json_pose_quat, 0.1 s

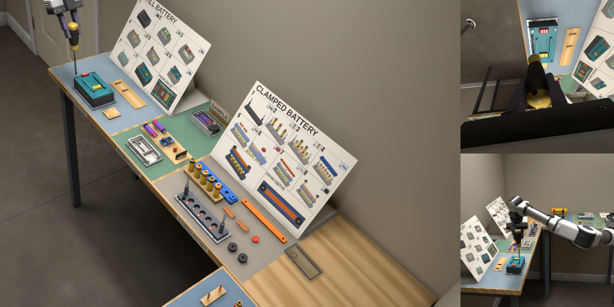R 781 76 236, 5 -42 -90, 99 15 -1, 32. Base. Camera 144 -1223 1111, 56 46 -69, 74 -65 17
{"arm": {"position": [0.781, 0.076, 0.236], "rotation": [0.161, 0.634, 0.742, -0.147], "gripper": 0.032}, "base": [0.000, 0.000, 0.000]}

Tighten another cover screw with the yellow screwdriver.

{"arm": {"position": [0.780, 0.076, 0.236], "rotation": [0.160, 0.634, 0.743, -0.144], "gripper": 0.000}}
